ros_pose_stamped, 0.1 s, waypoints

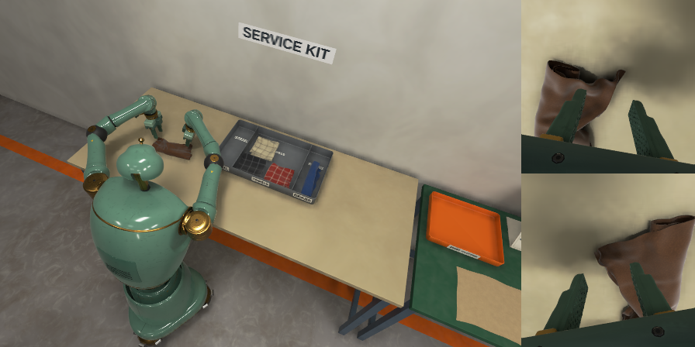R 646 105 58, 6 28 -96, -99 -14 -10, 49. L 625 294 58, -1 -8 -100, 99 13 -2, 49. Base. Camera -350 -621 1287, 60 17 -78, 36 -93 7
right_pose: {position: {x: 0.6462, y: 0.1047, z: 0.0584}, orientation: {x: -0.751, y: 0.644, z: 0.069, w: 0.128}}
right_gripper: {position: 0.0489}
left_pose: {position: {x: 0.6251, y: 0.2942, z: 0.0580}, orientation: {x: 0.660, y: 0.751, z: -0.032, w: 0.023}}
left_gripper: {position: 0.0490}
base: {forward: 0.0000, left: 0.0000, turn_left: 0.000}

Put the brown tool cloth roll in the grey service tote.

right_pose: {position: {x: 0.5921, y: 0.0661, z: 0.0700}, orientation: {x: -0.751, y: 0.659, z: 0.034, w: 0.027}}
right_gripper: {position: 0.0598}
left_pose: {position: {x: 0.5672, y: 0.3058, z: 0.0706}, orientation: {x: 0.660, y: 0.751, z: -0.028, w: 0.024}}
left_gripper: {position: 0.0600}
base: {forward: 0.0000, left: 0.0003, turn_left: 0.000}
